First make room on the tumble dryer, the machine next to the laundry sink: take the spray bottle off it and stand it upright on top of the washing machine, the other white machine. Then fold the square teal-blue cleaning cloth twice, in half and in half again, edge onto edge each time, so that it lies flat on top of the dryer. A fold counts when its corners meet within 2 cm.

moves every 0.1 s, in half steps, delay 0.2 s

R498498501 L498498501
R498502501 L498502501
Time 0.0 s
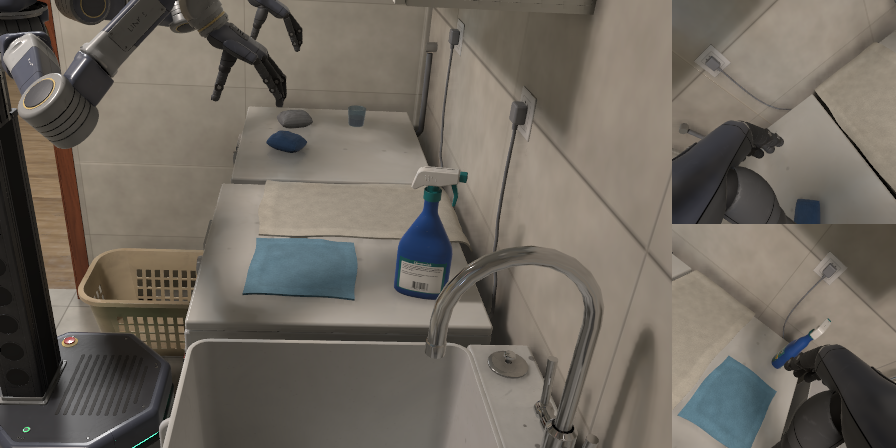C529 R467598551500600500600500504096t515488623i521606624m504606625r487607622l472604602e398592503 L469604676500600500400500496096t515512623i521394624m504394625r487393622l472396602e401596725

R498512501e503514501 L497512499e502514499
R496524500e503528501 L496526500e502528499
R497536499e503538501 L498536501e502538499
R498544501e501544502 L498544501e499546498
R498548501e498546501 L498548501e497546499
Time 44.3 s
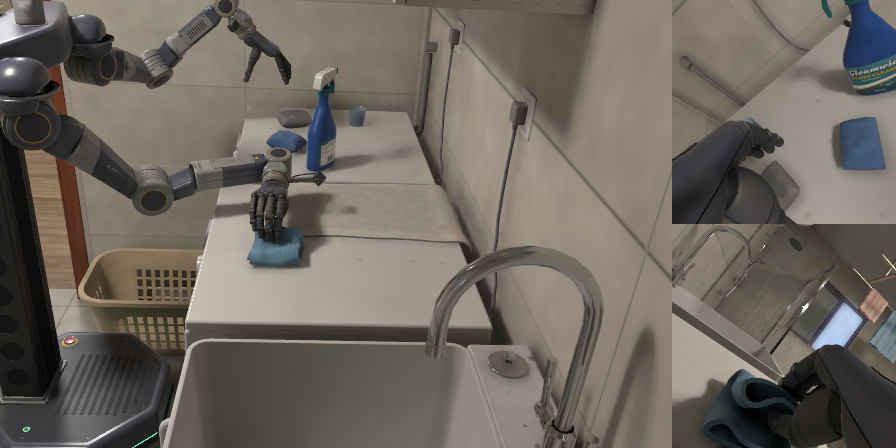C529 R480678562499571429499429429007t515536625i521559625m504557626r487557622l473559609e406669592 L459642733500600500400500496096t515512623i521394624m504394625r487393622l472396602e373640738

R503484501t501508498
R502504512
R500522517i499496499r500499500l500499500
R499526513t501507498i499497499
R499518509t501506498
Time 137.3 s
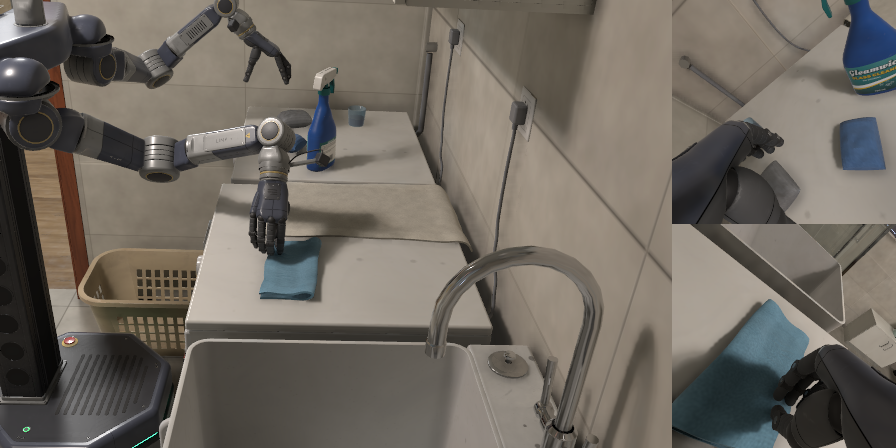C529 R482681556500600497499497400006t516541621i521560624m504564624r488562622l472564609e409655605 L459642733500600500400500496096t515512623i521394624m504394625r487393622l472396602e374641738

R498498494i500498500m500498500r500498500
Rt500503499i500497500m500497500r500498500l500498500
Rr500497500l500498500
Rt500503499i500497500l500497500
Rm500498500r500498500
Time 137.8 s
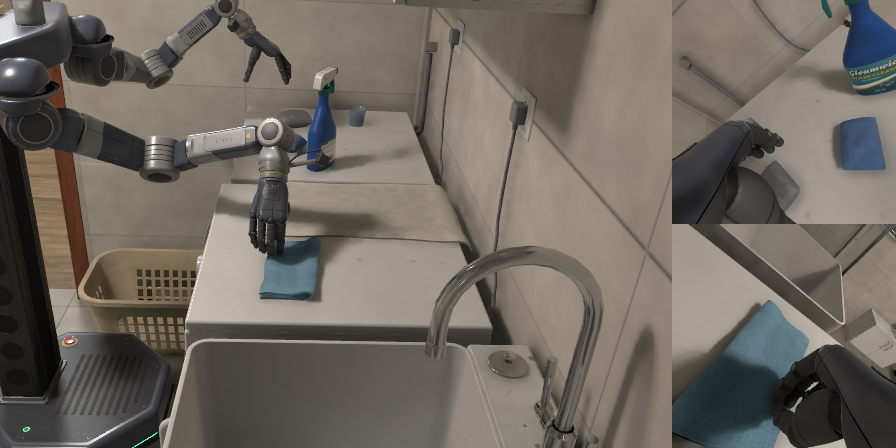C529 R482681555500600497499497400000t516544621i521557624m504561624r488559622l472561609e409655605 L459642733500600500400500496096t515512623i521394624m504394625r487393622l472396602e374641738

R497500499t500502500
Rt500503499i499497499r500499500l500499500
Rm500498499r500498500l500498500
Rt500504499
R498498501i500497499
R498498505m500499500
R498498507
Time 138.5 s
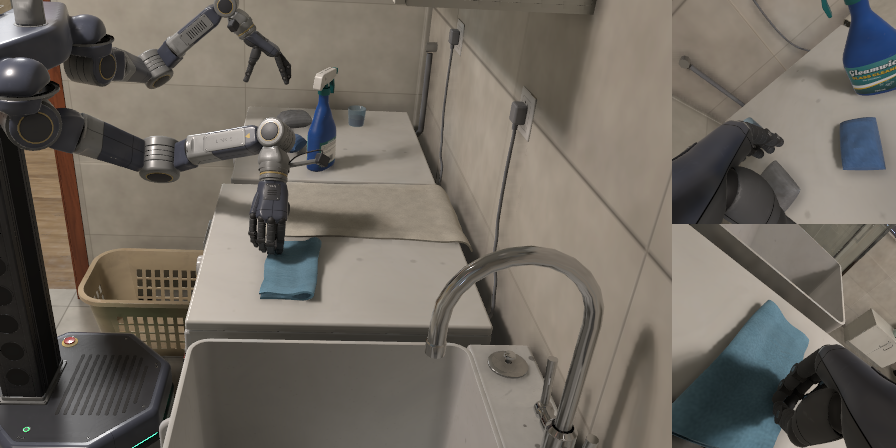C529 R482681555500600497499497400000t516546621i520556624m504558624r488555622l472557609e409655605 L459642733500600500400500496096t515512623i521394624m504394625r487393622l472396602e374641738

R498498507i500496499m500499500r500499500
R498498507m500499500l500499500
R498500507m500499500
R498500505t501504499m500499500
Rt500492503i500502501m500501501r500498500l500498500
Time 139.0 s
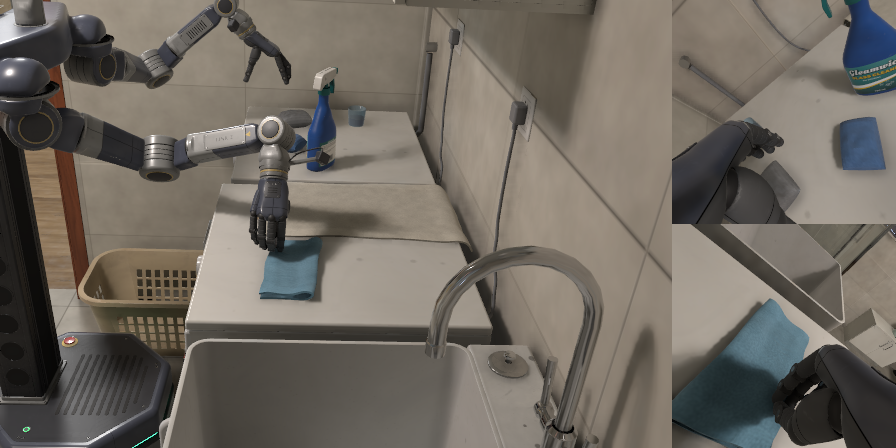C529 R482680558500600497499497400000t515546621i521556624m504556624r488554622l472557609e409655605 L459642733500600500400500496096t515512623i521394624m504394625r487393622l472396602e374641738

Rt500495503i500499501m500498501r500495500l500494500
Rt500497503i500498501r500495500
Ri500496500m500496500r500495500l501495500
R498500501t500503500i500495500m500496500
R498500505t500505500i500495500m500496501r500498500
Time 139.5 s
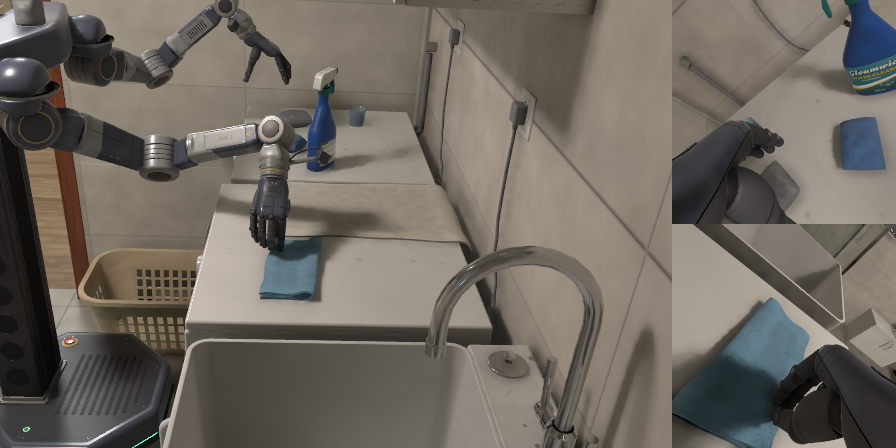C529 R482680558500600497499497400000t515541624i521555625m504554625r488550622l472551610e409655606 L459642733500600500400500496096t515512623i521394624m504394625r487393622l472396602e374641738

Ri500495500m500496501
Ri500493498m500495500
Rt500505498i500495498m500498499
R497500499t501514496i499491497m500495498
R499500503t502521493i499490496m500494497
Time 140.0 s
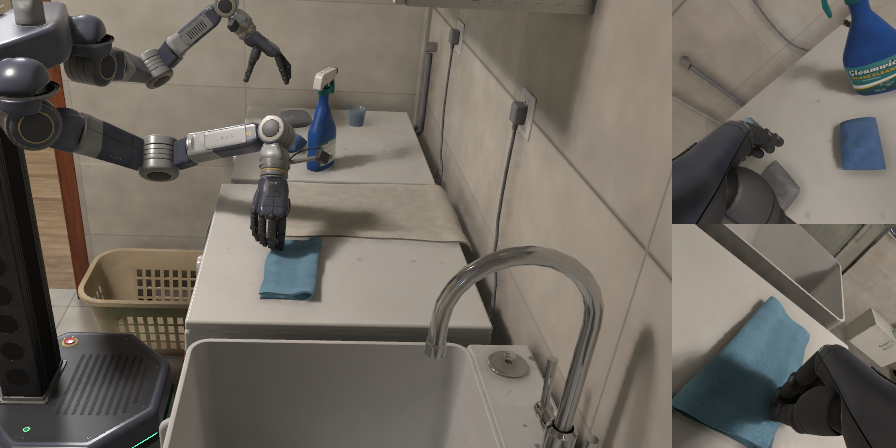C529 R482681559500600497499497400000t515541626i521550626m504549626r487547622l473549610e409655606 L459642733500600500400500496096t515512623i521394624m504394625r487393622l472396602e374641738

R498498505
R498498505
R498498505
R498500507t502518494
R500500504
